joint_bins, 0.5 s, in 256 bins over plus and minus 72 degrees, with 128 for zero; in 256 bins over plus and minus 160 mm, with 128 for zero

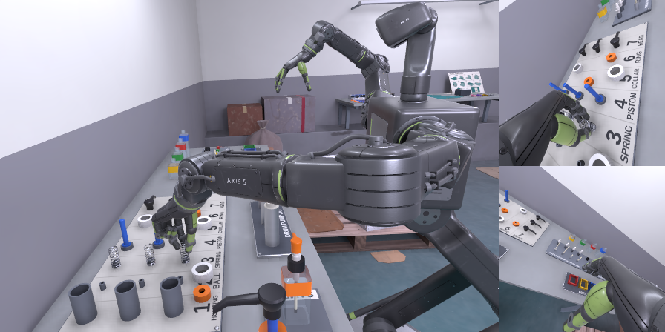R joints 21 118 23 113 117 -84 31, 328 -344 334, 0 0 -100, 100 0 0, 96, tips 15 -12 123, 21 106 124, 4 106 125, -13 107 122, -28 104 102. L joints 104 58 -110 90 98 -46 -1, 561 283 45, -1 1 -100, -86 52 1, 14, tips 15 -32 126, 24 -60 127, 7 -62 126, -10 -40 66, -21 -39 60. Torso joints 341. Base. Camera 313 822 413, 16 -94 -31, -99 -15 -4

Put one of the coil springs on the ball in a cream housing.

128 128 128 128 128 128 128 255 128 128 128 128 128 128 128 128 128 128 128 128 128 128 128 131 129 130 129 129 123 128 0 128 127 127 128 127 127 127 127 128 128 128 125 128 128 125 128 128 128 128
